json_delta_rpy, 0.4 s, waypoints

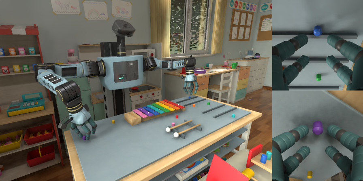R 433 -374 32, -13 23 -97, -86 -51 0, 25, tips 19 -20 131, 19 21 131, -19 20 131, -19 -20 131. L 354 409 66, 14 1 -99, -1 100 0, 26, tips 19 21 131, 19 -21 131, -19 -21 131, -19 22 131. Base. Camera 1058 -470 390, -83 48 -27, 51 86 -4

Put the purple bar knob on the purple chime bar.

{"right": {"position": {"x": 0.2, "y": -0.7, "z": -0.5}, "grip": 0.13, "thumb": {"thumb_x": 0.0, "thumb_y": 5.0, "thumb_z": 0.0}, "index": {"index_x": 0.0, "index_y": -6.0, "index_z": 0.0}, "middle": {"middle_x": 0.0, "middle_y": -5.0, "middle_z": 0.0}, "ring": {"ring_x": 0.0, "ring_y": 5.0, "ring_z": 0.0}}, "left": {"grip": 0.22, "thumb": {"thumb_x": 0.0, "thumb_y": 0.0, "thumb_z": 0.3}, "index": {"index_x": 0.0, "index_y": 1.0, "index_z": 0.0}, "middle": {"middle_x": 0.0, "middle_y": 0.8, "middle_z": 0.2}, "ring": {"ring_x": 0.0, "ring_y": -1.0, "ring_z": 0.0}}}
